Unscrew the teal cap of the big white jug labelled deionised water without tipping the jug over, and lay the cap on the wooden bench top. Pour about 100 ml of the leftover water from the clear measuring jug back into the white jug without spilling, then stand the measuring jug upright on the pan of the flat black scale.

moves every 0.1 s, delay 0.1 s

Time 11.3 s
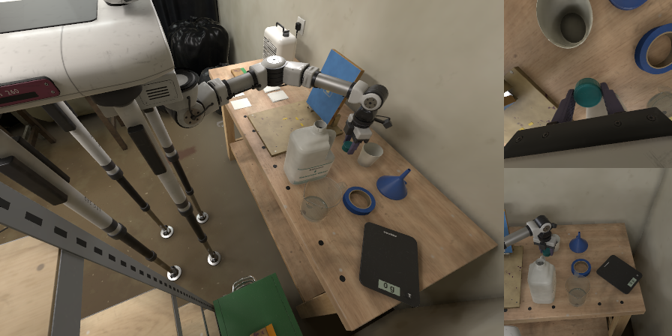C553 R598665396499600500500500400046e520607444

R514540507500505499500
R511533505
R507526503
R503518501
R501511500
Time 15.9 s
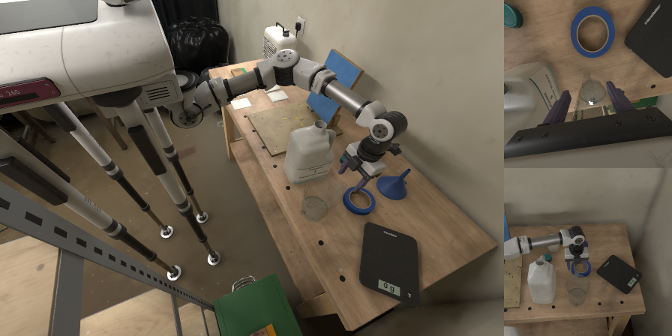C553 R582651348492600497540500408066e528591420

Re492469489
R500500500e491471487
Re492476487
hold
R500500500
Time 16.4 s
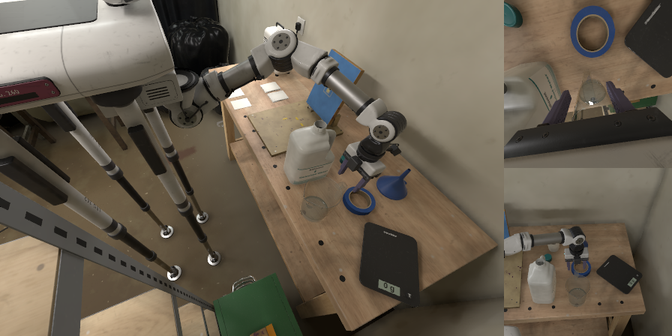C553 R582651349493600497540500408066e523575414

hold
hold
hold
R499511500e503508503
R498523500e507519507
R498529500e509526510
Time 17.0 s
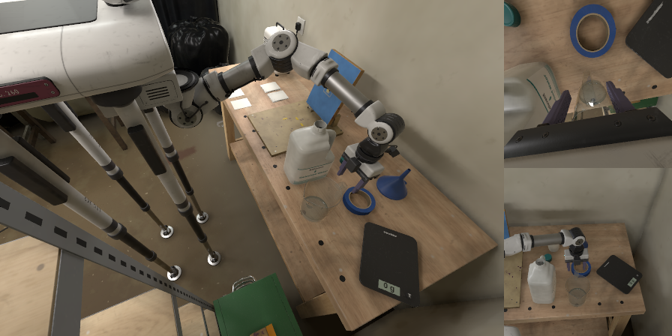C553 R581654349492600497540500408066e524576414

R498528500500500500484e508524508
R498524499
R498519499
R499511500
hold
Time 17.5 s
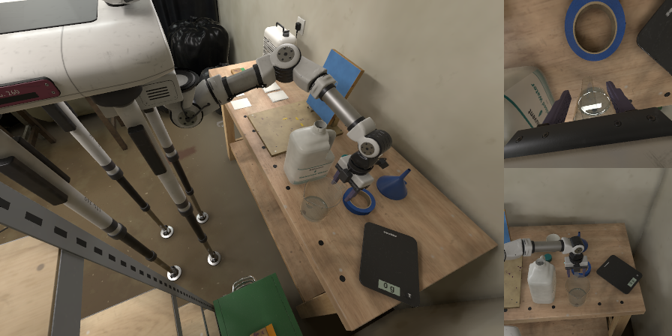C553 R580667348492600497540500408061e527586417

hold
R500499500500500500460
R500500500500500500460
R500500500500500500464
hold
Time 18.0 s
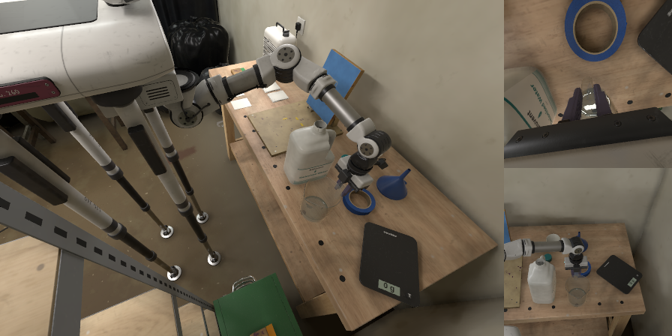C553 R580667348492600497540500408022e527586417

hold
hold
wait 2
R500491499
R500480499
R499465500e497495505
